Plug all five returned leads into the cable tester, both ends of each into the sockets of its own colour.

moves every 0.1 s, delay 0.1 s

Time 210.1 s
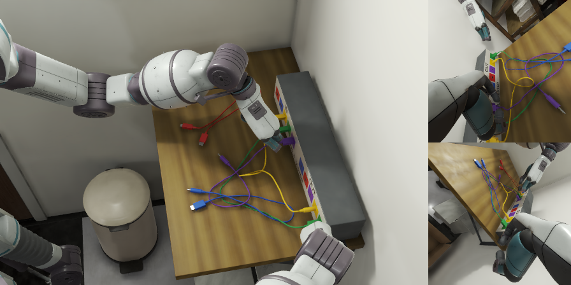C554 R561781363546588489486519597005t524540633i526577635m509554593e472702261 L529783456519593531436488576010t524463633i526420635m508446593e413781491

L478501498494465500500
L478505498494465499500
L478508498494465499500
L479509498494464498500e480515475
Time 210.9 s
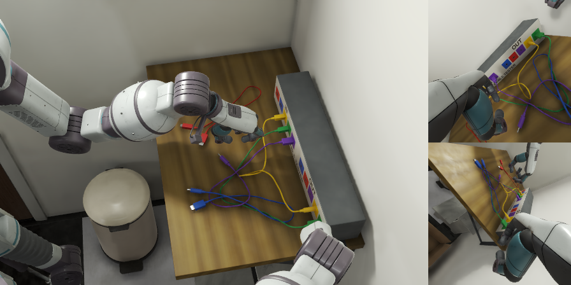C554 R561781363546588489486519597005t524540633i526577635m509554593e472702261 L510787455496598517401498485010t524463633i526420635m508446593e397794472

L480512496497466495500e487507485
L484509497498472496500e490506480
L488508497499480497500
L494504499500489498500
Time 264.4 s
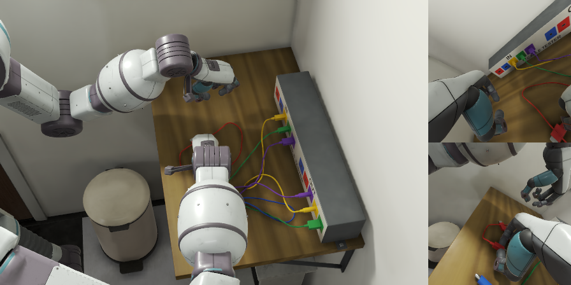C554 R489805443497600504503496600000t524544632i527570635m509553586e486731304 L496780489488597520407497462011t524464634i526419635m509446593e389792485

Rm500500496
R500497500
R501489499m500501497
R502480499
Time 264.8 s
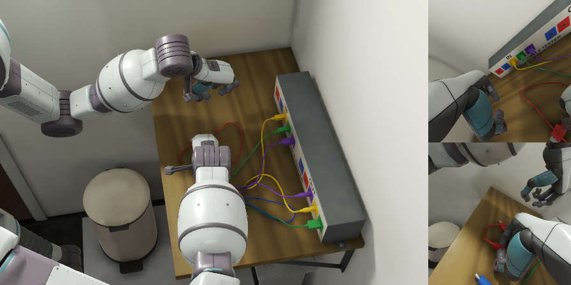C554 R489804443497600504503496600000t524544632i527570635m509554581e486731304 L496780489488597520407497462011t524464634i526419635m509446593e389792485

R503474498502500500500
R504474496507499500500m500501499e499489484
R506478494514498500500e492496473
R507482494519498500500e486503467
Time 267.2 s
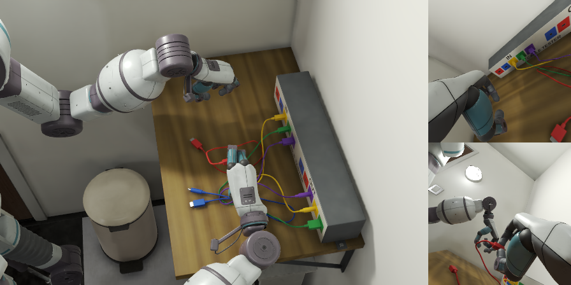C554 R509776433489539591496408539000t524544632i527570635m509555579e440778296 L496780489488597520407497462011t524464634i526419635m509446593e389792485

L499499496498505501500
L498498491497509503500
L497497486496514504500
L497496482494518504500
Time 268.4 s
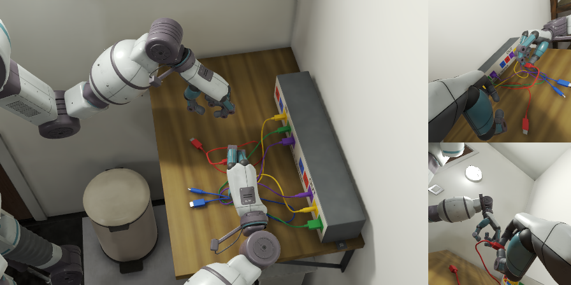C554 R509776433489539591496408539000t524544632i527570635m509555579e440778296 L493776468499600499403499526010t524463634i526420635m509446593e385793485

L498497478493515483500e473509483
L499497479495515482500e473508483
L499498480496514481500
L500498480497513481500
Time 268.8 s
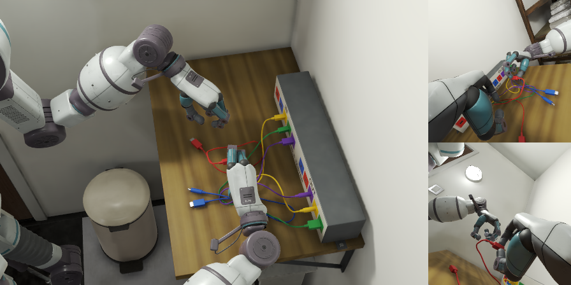C554 R508776433489539591496408539000t524544632i527570635m509555579e441778296 L493774458520597487414524546010t524463634i526420635m509446593e374796480

L500499481497513481500
L501499482498514480500e477503489
L501499483500514480500e481502490
L502500483501513480500
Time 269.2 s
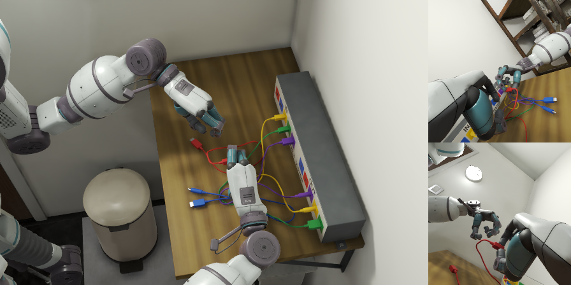C554 R509776433489539591496408539000t524544632i527570635m509555579e441778296 L494773449545586476438549561010t524463634i526420635m509446593e362798474

L503500483501513481500
L504500483501514481500
R500500500 L504500485502514482500e500500500
L505501486503513484500e504501499
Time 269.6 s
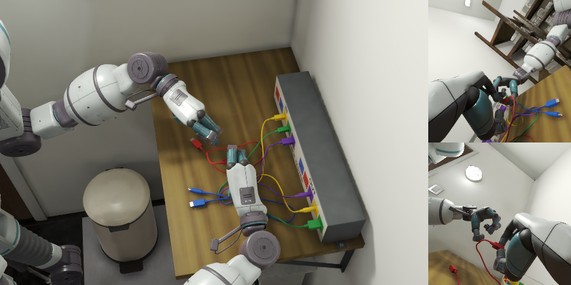C554 R508776433489539591496408539000t524544632i527570635m509555579e440778296 L496772442560573468463561570010t524463634i526420635m509446593e359798474

L505501486503511487500
L506501486502509490500
L507502487501506494500
L508502488
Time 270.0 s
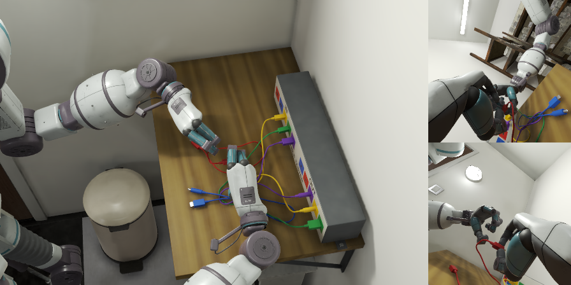C554 R509776433489539591496408539000t524544632i527570635m509555579e440778296 L498772436567562460487563576010t524463634i526420635m509446593e361798474

L505501492
hold
hold
hold
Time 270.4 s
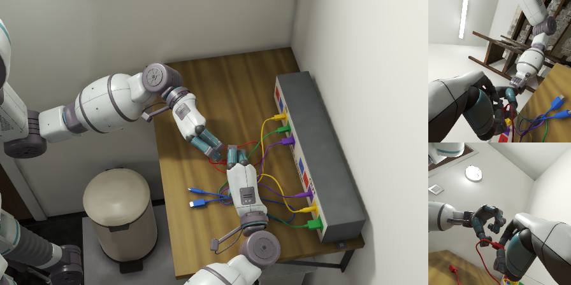C554 R509776433489539591496408539000t524544632i527570635m509555579e440778296 L500772433568561458490563577010t524463634i526420635m509446593e363798473

L502502499t500501500i500501500
L505505498t500499499i500503499m500500499
L508507497t500500499i500501500m500499500
L508508497t500499499i500502499
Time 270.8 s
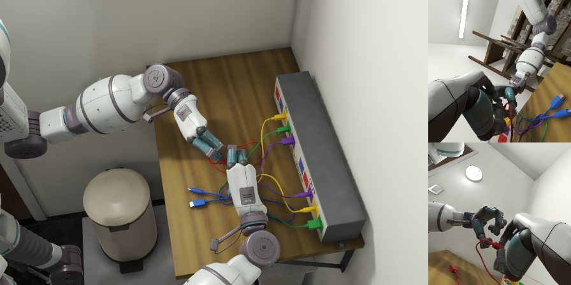C554 R508776433489539591496408539000t524544632i527570635m509555579e440778296 L501773432568561458490563577009t524463633i526422635m509446593e364798473

L508507497t500499500i500499500m500500501
L507506498
L505505498t500500501
L504505499
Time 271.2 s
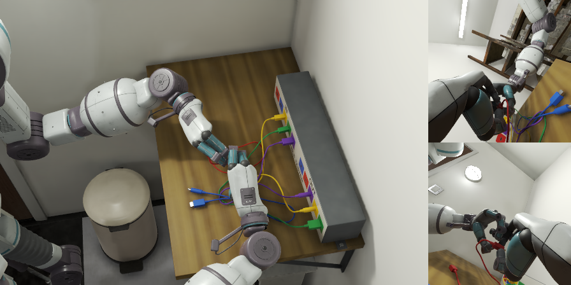C554 R509777433489539591497408539000t524544632i527570635m509555579e441778296 L504776431568560458491564577008t524462633i526421635m509446594e366799471

Lm500500499
L503502500
hold
hold
L502501500500497499500t500498500i500501501
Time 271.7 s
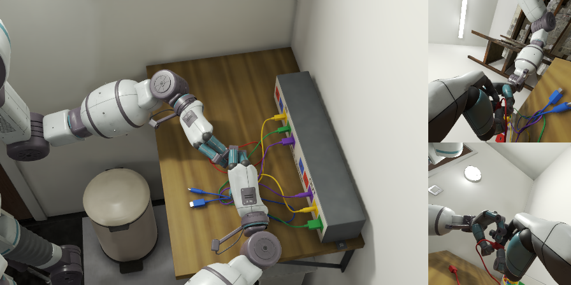C554 R509776433489539591497408539000t524544632i527570635m509555579e441778296 L505777431568560458491564577009t524463634i526421635m508446593e366799471

L501501500500494496500t500498499i500501500e488501495
L501501499500493494500t500496498i500503499m500500498e483499502
L500501500500494494500t500501500i500501500m500500501
L501500500500496496500t500499499i500503499m500500499
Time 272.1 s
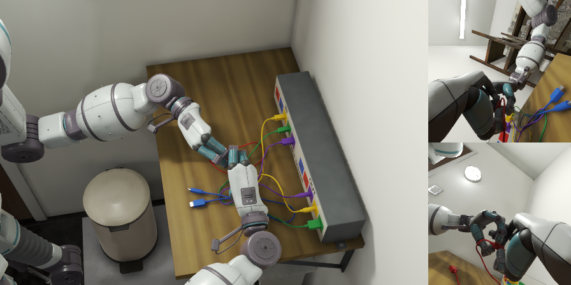C554 R509776433489539591497408539000t524544632i527570635m509555579e441778296 L505777431574555462490564576006t524461633i526422635m508446592e361799470

L501501500t500501501i500500501m500500501
Lt500499500i500501500
Lt500500501i500499501
Lt500499500i500502500
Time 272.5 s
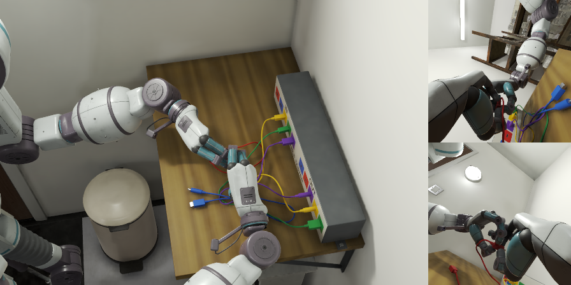C554 R509776433489539591497408539000t524544632i527570635m509555579e441778296 L505777431578552465490565576005t524460633i526423635m508446592e359799469

Lt500496500i501505500
L501499500t500495500
Li500500499
Lt500500499i500502499
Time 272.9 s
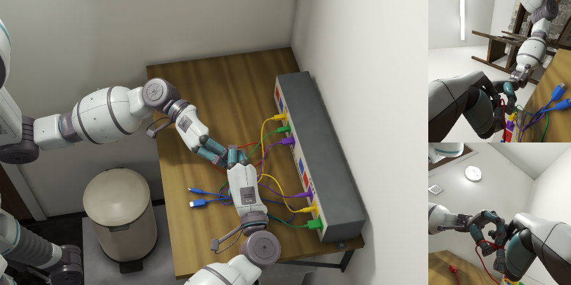C554 R509776433489539591496408539000t524544632i527570635m509555579e441778296 L505777431578552465490565576001t524457633i527426636m508446593e359799469

Lt501497498i501506497m500500498
Lt501493496i502511495m500501496
Lt501490496i502511495
Lm500500496
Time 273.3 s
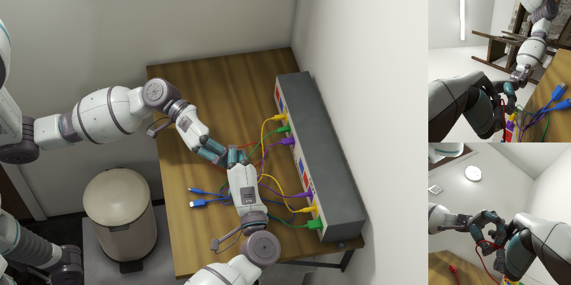C554 R509776433489539591496408539000t525544632i527570635m509555579e441778296 L505777431578552465490565576000t524457633i527428635m508446590e359799469

Lt501489495m500500496
hold
Lm501500496
hold
Lm500500496
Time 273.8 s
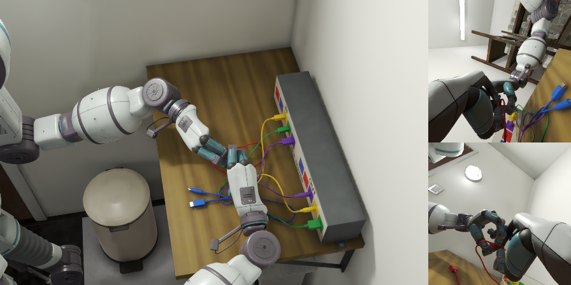C554 R509776433489539591496408539000t525544632i527570635m509555579e441778296 L505777431577553465490565576000t524457633i527428635m509446585e359799469

hold
Lm500500496
hold
Rt502507498i502492496
Rt501502499i501497498 Lm500499498
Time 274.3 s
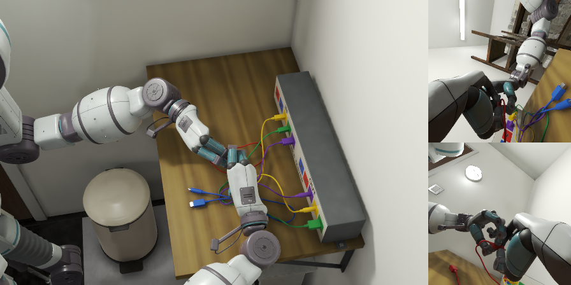C554 R509776433489539591496408539000t525544632i527570635m509555579e441778296 L505777431577553465490565576000t524457633i527428635m509445580e359799469

Rt500499500i500501500
hold
Rt500499500
Rt500499500i500501500
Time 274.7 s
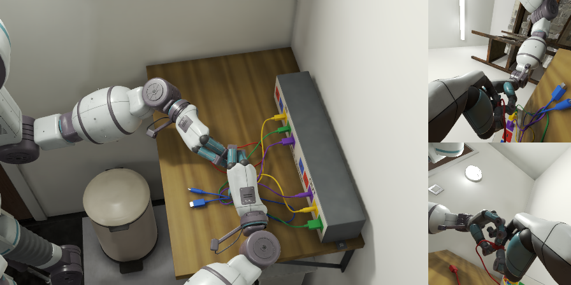C554 R509776433489539591496408539000t524543632i527571635m509555579e441778296 L505776431578553465490565576001t524457633i527428635m508444579e359799469

Rt500497500i499503500
Rt500493501i499508500m500499504
Rt500495501i499508500m500499508
Rt500498500i499507499m500498509
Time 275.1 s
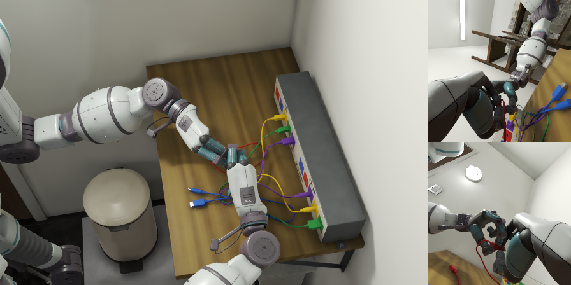C554 R509776433489539591496408539008t524537633i526578635m509554583e441778296 L505776431577553465490565576001t524457633i527428635m509444579e359799469

Rt500501500i500504499m500500508 Lt501493497i501507498
Rm500500506
R502500500e497504504
R505500501i500498501e497505508 Lt501495498i501504498
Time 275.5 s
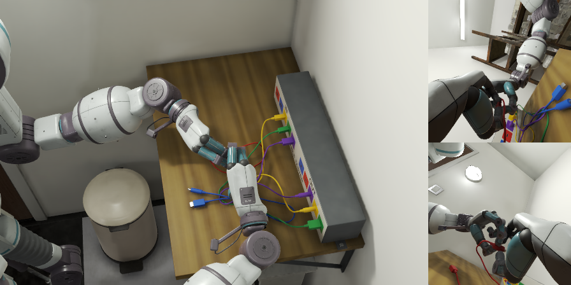C554 R509776433489539591496408539009t524538633i526582634m509554591e440778296 L505777431577553465490565576001t524457633i527428636m509444579e359799469

R508499501i500497501m500501501e499504510
R513497498
R517496494 Li500504498
R520492490
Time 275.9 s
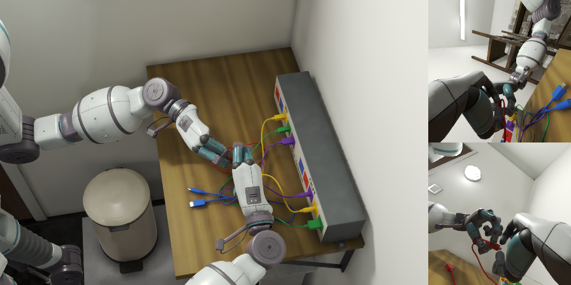C554 R513776432489539591496408539008t524538633i526579635m509555593e440779299 L505777431577553465490565576001t525457633i527428635m509444579e359799469

R522488488499501500500 L501500499
R526484485496502498500 L507502498502500501500
R532480482492503496500e525476483 L514505497505500502500
R538476480490504495500e529469480 L523508496508500503500
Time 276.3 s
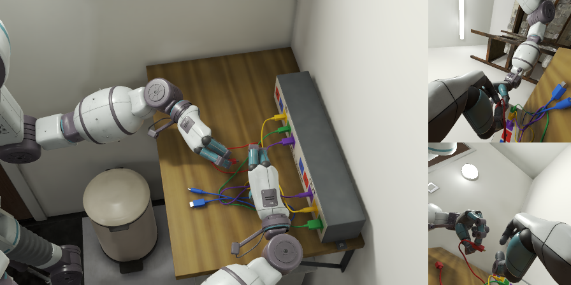C554 R523770427492542590495409542008t524538633i526579635m509555593e445776298 L507777430577554466489563577001t525457633i527428635m509444579e360799469

R540476478490504496500e529467480 L530510494510499505500
R540475478490504497500e527466482 L537512493513499506500
R540476478488504497500 L541514492515499506500t500495497
R540474478488505498500 L543515493515499505500t500494497i501506498
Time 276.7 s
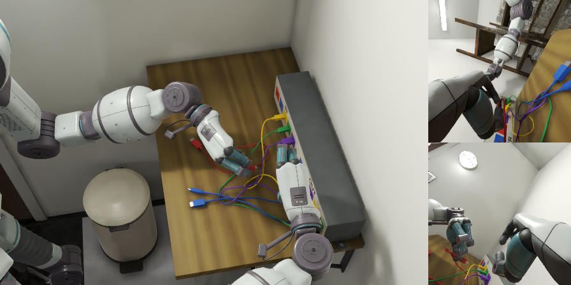C554 R539761417499556583494417556008t524538633i526579635m509555593e457762290 L520783428573564476485549586001t525457633i527428635m509444579e374798472

R539475478488505499500 L543515494515499505500t500492496i501507497
R535479480489504500500 L539515495514500505500t501491496i501508496e545491499
R530481484491503500500 L534512496512500504500t501490496
R522487488493503500500e515475495 L528511496509499503500t502489495i502510495
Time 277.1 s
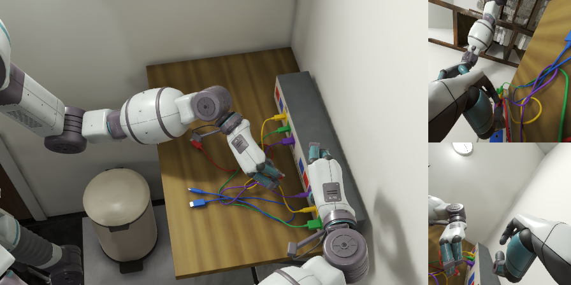C554 R556751407504570572497428570008t524538633i526579635m509555593e469745285 L539790426569572491482528594001t524457633i527428635m509444579e398794473

R515490491495502500500 L523508497506499502500
R508493495497501499500 L516505498503500501500e517494503
L511504500t501491496i501508496e510494508
L506503501t501494497i501505498m500500499e505496507
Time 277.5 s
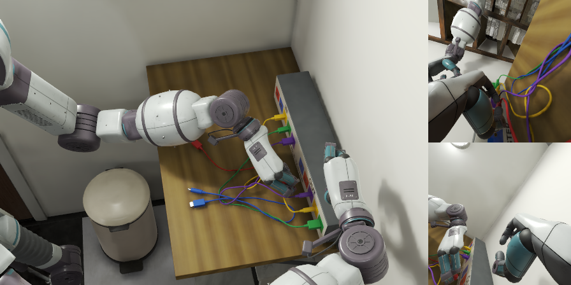C554 R561748404505573568498432573008t524538633i526579635m509555593e472740284 L546793425567574496481522596000t524457633i527428635m509444579e404792472

R500499501500500500500 Lt501496498i501504498
hold
Lt500495498
hold
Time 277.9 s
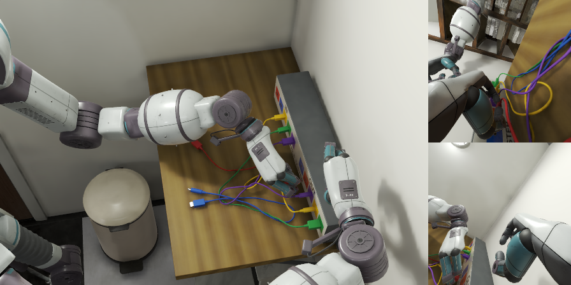C554 R560748404505573568498432573008t524538633i526579635m509555593e472740284 L547793425567574496481522596001t525457633i527428635m509444578e406791474

L501500500501500500500
L503500500503502501500
L505499501504503503500
L506498501
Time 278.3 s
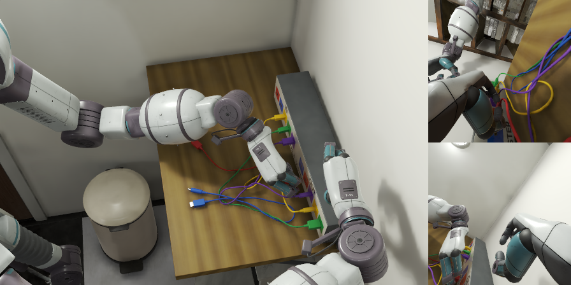C554 R560748404505573568498432573008t524538633i526579635m509555593e472740284 L548793425567574497483520597001t524457633i527428635m509444578e407790474

L505499501501501501500
L503501500
L503500501
L503499501
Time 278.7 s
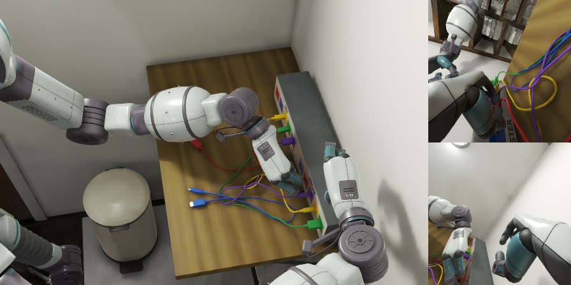C554 R560748404505573568498432573008t524538633i526579635m509555593e472740284 L550793425566575497484518597001t524457633i527428635m509444578e410789475

L503499501
hold
Lt501494497m500500501
Lt501493497i501506498
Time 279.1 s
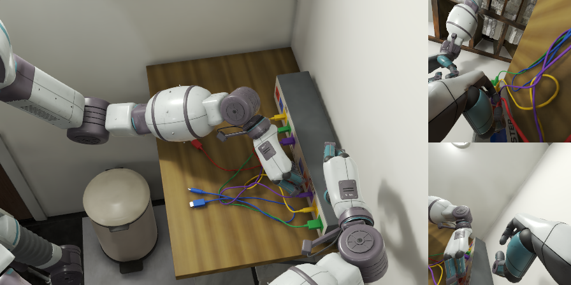C554 R560748404505573568498432573008t524538633i526579635m509555593e472740284 L550793425566575497484518597001t524457633i527428635m509444578e411788475

Lt501492496i501507497
Lt501489495i501509496
L501501500501500498500t502487494i502512494
L501501500501501496500
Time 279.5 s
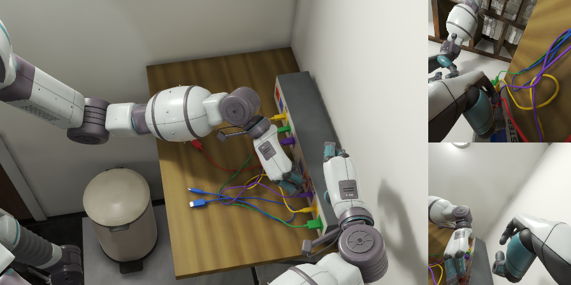C554 R560748404505573568498432573008t524538633i526579635m509555593e472740284 L550793425566575497484518597001t524457633i527428635m509444579e411788475

L501501501502501495500t502486493
L502501501502500496500
L502501501501500497500
L503501501499500498500
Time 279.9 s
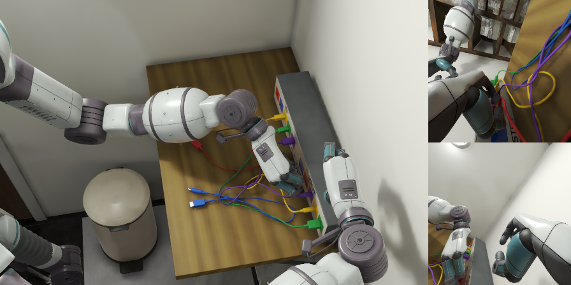C554 R560748404505573568498432573008t524538633i526579635m509555593e472740284 L550793426570571498486516598001t525457633i527428635m509444579e409789476

L504501501
L504501501
hold
hold
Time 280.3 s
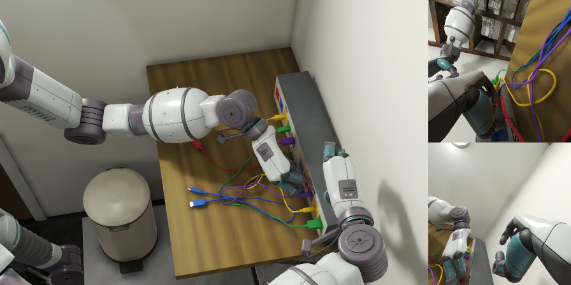C554 R560748404505573568498432573008t524538633i526579635m509555593e472740284 L551793426571570498486518597000t525457632i527428636m509444579e409789476

hold
hold
hold
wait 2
L501500500501502500500t502484493i503515492
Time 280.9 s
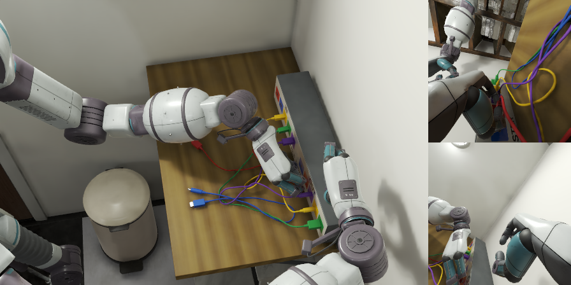C554 R560748404505573568498432573008t524538633i526579635m509555593e472740284 L551793426571570498486518597000t524457632i527428636m509444579e409789476

L501500500503505501500t503481491i504518490
L501500501505505501500t503480490i503519489
L502500501505504501500
L503500500502502500500
